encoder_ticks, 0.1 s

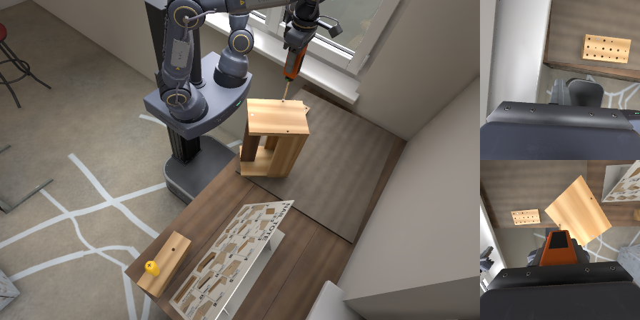R joints -49 26 -12 63 -11 103 32, 404 -17 469, 3 1 -100, 7 -100 -1, 42. L joints 33 -20 -10 135 -8 36 -36, 253 384 214, 34 2 -94, 8 -100 0, 0. Torso joints 590. Base. Camera 647 -676 970, -26 47 -84, 79 61 9
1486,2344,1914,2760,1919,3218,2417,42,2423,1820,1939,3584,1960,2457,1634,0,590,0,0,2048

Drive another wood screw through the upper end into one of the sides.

1493,2347,1912,2783,1927,3202,2423,32,2423,1819,1941,3582,1960,2460,1636,0,589,0,0,2048
